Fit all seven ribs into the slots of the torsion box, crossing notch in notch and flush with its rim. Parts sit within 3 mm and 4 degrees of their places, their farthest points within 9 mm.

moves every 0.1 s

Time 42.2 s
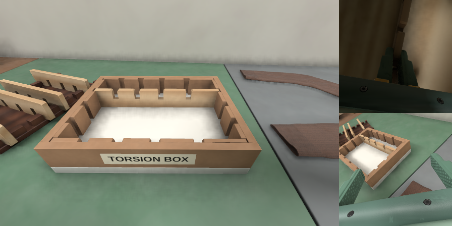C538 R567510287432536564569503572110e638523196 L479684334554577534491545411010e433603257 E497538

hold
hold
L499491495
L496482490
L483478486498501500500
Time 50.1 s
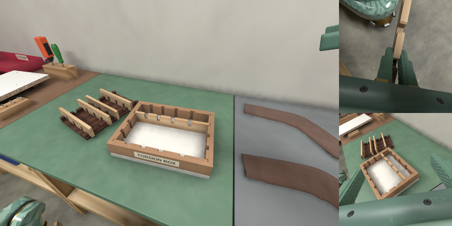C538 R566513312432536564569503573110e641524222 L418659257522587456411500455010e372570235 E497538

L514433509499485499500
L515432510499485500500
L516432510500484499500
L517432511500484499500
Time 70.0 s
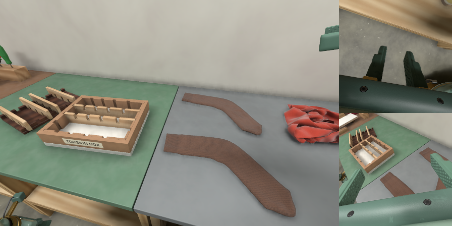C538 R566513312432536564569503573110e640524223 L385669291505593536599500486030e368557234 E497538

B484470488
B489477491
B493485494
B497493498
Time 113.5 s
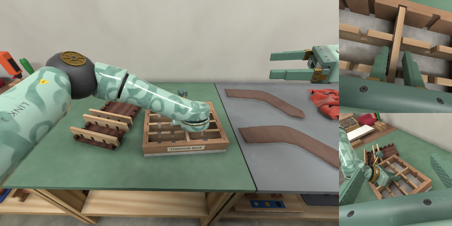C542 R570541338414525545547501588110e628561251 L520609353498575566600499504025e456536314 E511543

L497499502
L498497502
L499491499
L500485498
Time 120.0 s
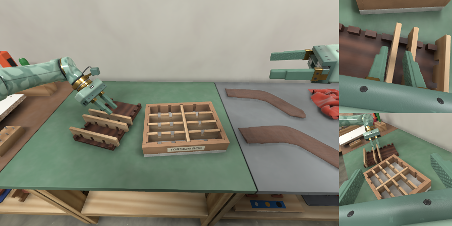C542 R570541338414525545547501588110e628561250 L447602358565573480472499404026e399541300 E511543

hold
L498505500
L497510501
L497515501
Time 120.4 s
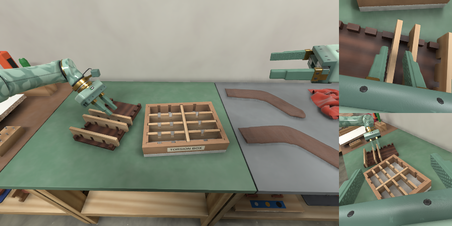C542 R570541338414525545547501588110e628561250 L446603358564574480472499404026e400543301 E511543

L498518500500499501500
L499516500
L500512500500500500500
L500506499
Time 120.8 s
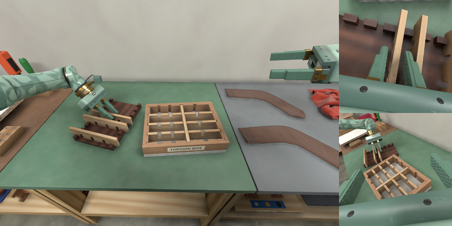C542 R570541338414525545547501588110e628561250 L445610358564574480473498404026e401546301 E511543

hold
hold
L500499500500500500474
hold
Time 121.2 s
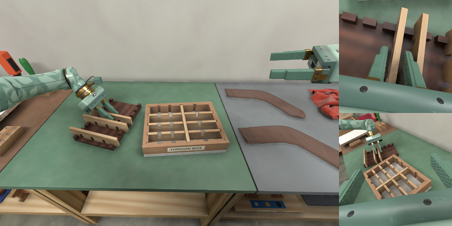C542 R570541338414525545547501588110e628561250 L445611358564574480472498404026e401546301 E511543

hold
hold
hold
hold
L500491499
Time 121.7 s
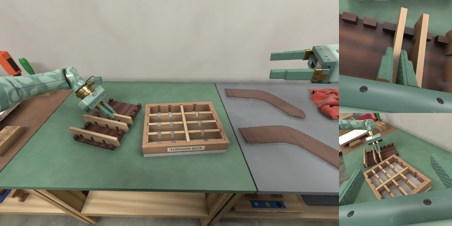C542 R570541338414525545547501588110e628561250 L445611358564574480472498404010e401546301 E511543

L500480499
L499465499
L502457499500498500500
L517459499500490500500
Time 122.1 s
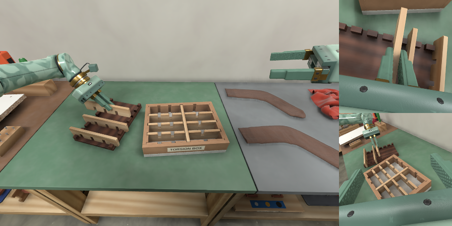C542 R570541338414525545547501588110e628561250 L446596359564574482475498403010e398540299 E511543

L534469499500481500500
L547483499500473500500e483489485
L554493499501468500500
L554498499501468500500
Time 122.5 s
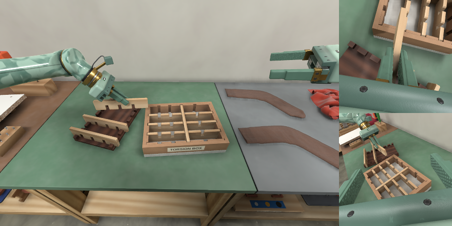C542 R570542338414525545547501588110e628561250 L466591358565575509514499401010e392535294 E511543

L550499500501470500500
L545499500501472499500
L542499499501474499500
L539500499500476500500
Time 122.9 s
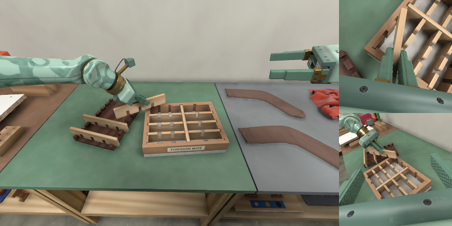C542 R570542338414525545547501588110e628561250 L485590358557575533551499414010e397529297 E511543

L539500499500476500500
L540499499500475500500
L541499498501473500500
L545498498501470499500
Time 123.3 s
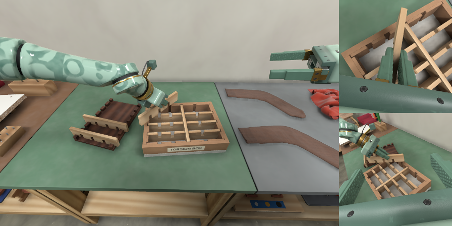C542 R570542338414525545547501588110e628561250 L502591357541576551578500438010e413523306 E511543

L550498498501467499500
L553498497501465499500
L553499495501466500500e591494506
L550500494500468500500
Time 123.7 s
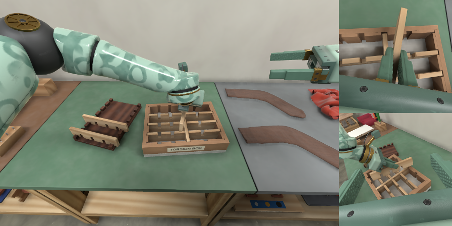C542 R570542338414525545547501588110e628561250 L524590356513575565598500481010e446521312 E511543

L544502494500471500500
L528509495500481499500
L512513497500491499500
L502510499
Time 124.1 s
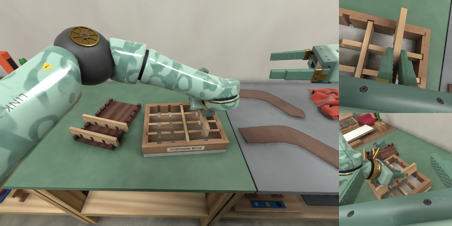C542 R570541338414525545547501588110e628561250 L534594355497575566600499505010e469525309 E511543

hold
hold
hold
L499503499
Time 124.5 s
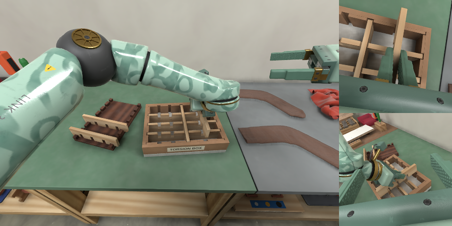C542 R570541338414525545547501588110e628561250 L534595355497575566600499505010e469525309 E511543

L499506499
L500508499
L500508499
L500508500
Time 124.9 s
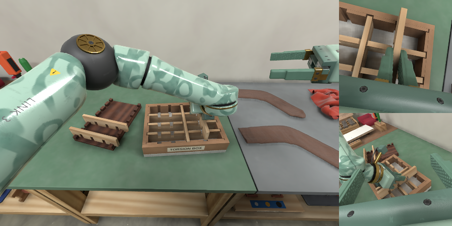C542 R570541338414525545547501588110e628561250 L534598354497576565600499505010e470527309 E511543

L500509500
L500511499
L500515499
L500523500
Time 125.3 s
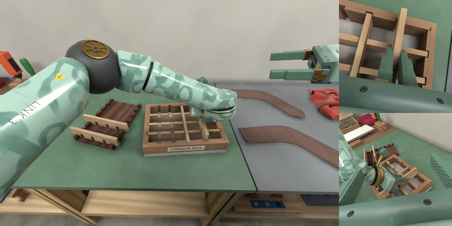C542 R570541338414525545547501588110e628561251 L535601355497575566600499505010e471530310 E511543

L500528500
L499529501
L499526501
L499524500
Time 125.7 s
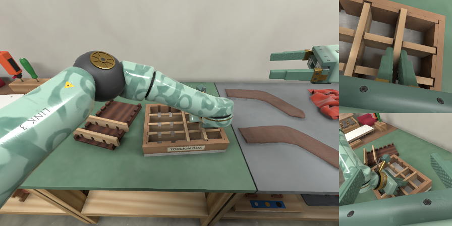C542 R570541338414525545547501588110e628561251 L535608355497575566600499505010e471534310 E511543

L500522501
L500520501
L499520501
L499522501
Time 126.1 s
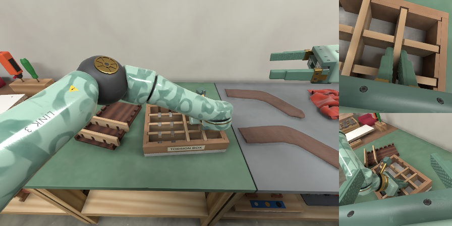C542 R570541338414525545547501588110e628562251 L535610355497574567600499505010e472536310 E511543

L499523501
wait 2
L499513501498500500516
L499504501
L500501500
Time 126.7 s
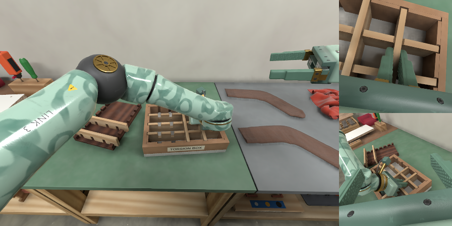C542 R570541338414525545547501588110e628561250 L534609354497574567600499505010e472535309 E511543

L500499501498500500500
L500492500
L499481499
L495468498499502500500
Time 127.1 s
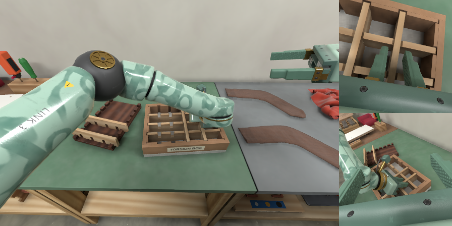C542 R570541338414525545547501588110e628561250 L534607354497575566600500505026e471533309 E511543

L488461497499507500500
L471470495500517500500
L454486492500526501500
L444497490499531501500e409488502
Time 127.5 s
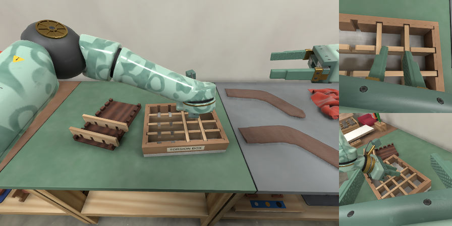C542 R570541338414525545547501588110e628561250 L526595353508575566599500488026e451522312 E511543

L442500488498533501500e405495492
L443501486498534501500e407500482
L443503485499534501500e415504473
L445503486498532500500e423506466
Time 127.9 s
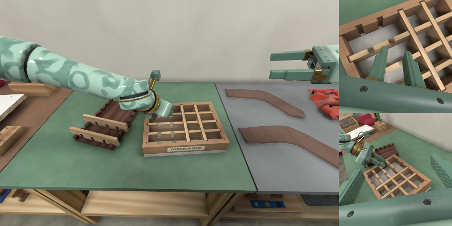C542 R570542338414525545547501588110e628561250 L503594348537576554583500444026e413522306 E511543

Re500499500 L447501486498530500500e436505463
L453501486499527500500
L460501489500524500500
L463501491499522500500e467517474
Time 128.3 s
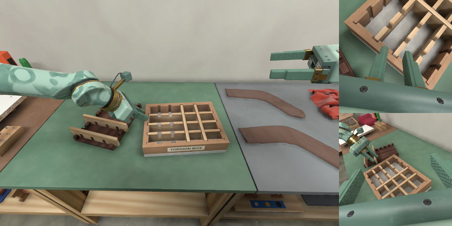C542 R570541338414525545547501588110e628561250 L480594342556576532550499413026e391523291 E511543

L461501490499523500500e468532472
L456501487499525500500e472532473
L451500486499527500500
L447500485499530500500
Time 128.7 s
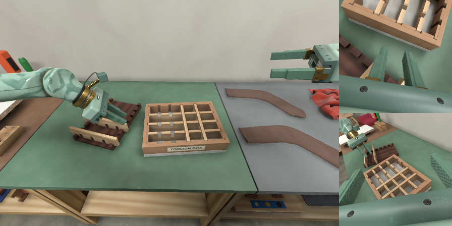C542 R570541338414525545547501588110e628561250 L462594338563577510517499402026e380534280 E511543

L444500485499532500500
L448508485499529500500
L457516488500523501500
L474520494500514501500
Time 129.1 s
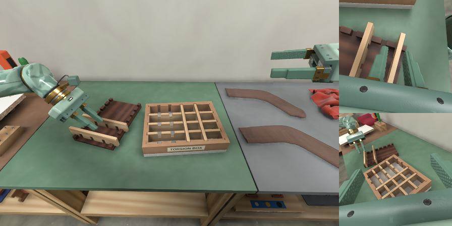C542 R570541338414525545547501588110e628561250 L441596332563576485477499403026e377536276 E511543

L489519498499506501500
L498512499
hold
hold
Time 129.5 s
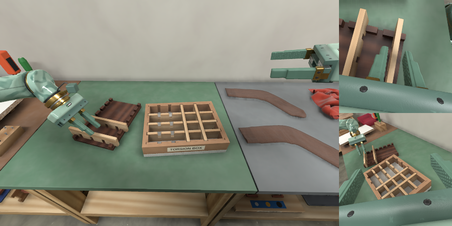C542 R570541338414525545547501588110e628561250 L438601332562576481472498404026e378537278 E511543

hold
L499508500
L498516500501500500500
L499519499
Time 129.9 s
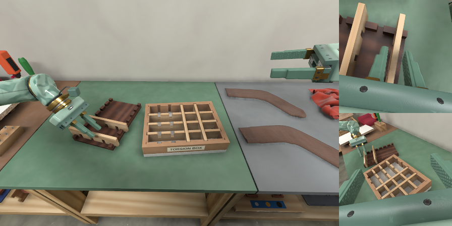C542 R570541338414525545547501588110e628561250 L438605332562577481472499404026e378538279 E511543

L499517499
L500510500
hold
L500500500
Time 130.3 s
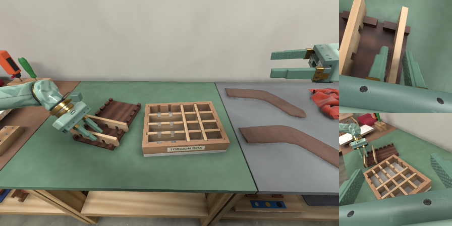C542 R570541338414525545547501588110e628561250 L438609332562577481472499404026e379540279 E511543

L500500499500500501474
hold
hold
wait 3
L500491500
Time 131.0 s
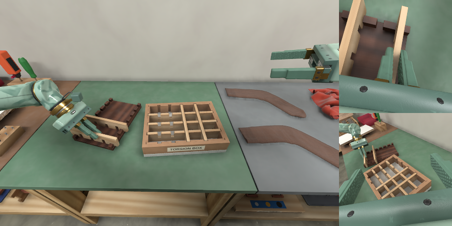C542 R570541338414525545547501588110e628561250 L438609331561577481472499404010e379540279 E511543

L500480500e498492496
L500466499e496489492
L503458499500498499500e495489491
L515462504500489499500
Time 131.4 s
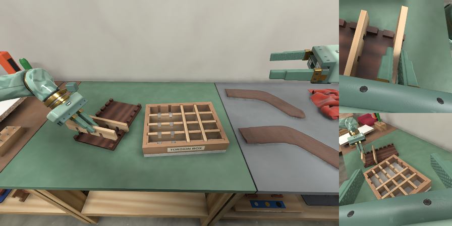C542 R570542338414525545547501588110e628561250 L438598332561577483474499404010e378537277 E511543

L530471509500479500500
L539484512500471501500
L542494513500468500500
L542499514501467499500
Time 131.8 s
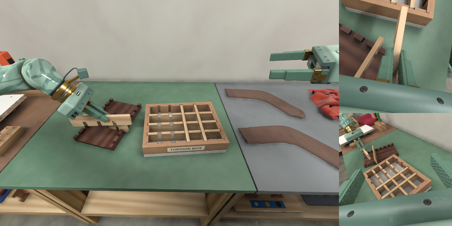C542 R570542338414525545547501588110e628561250 L453590337562578506511499401010e377536276 E511543

L541500515501467500500
L540500514501469500500
L538499512501470500500
L537499511501470500500
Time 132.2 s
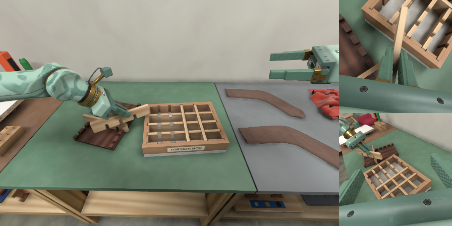C542 R570542338414525545547501588110e628561250 L469591343553578533553500415010e382532283 E511543

L538499512501469500500
L539499513501468500500
L540499513501466500500e557488543
L541499512501466499500e567488541
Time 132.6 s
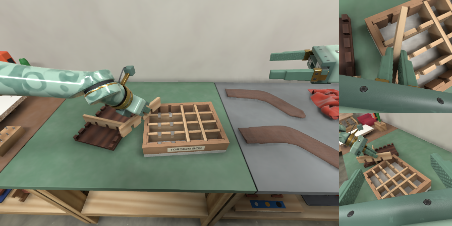C542 R570542338414525545547501588110e628561250 L485591348533578553585499448010e400528300 E511543

L541498512501466500500e572488535
L539500510501467500500e576493528
L536501508501469500500e574495519
L528507505501476500500
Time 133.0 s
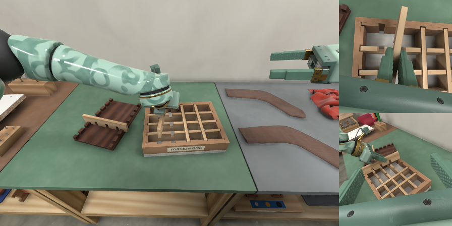C542 R570542338414525545547501588110e628561250 L502591352505578562600500493010e430524311 E511543

L516511503500487500500
L505513500500495500500
hold
hold
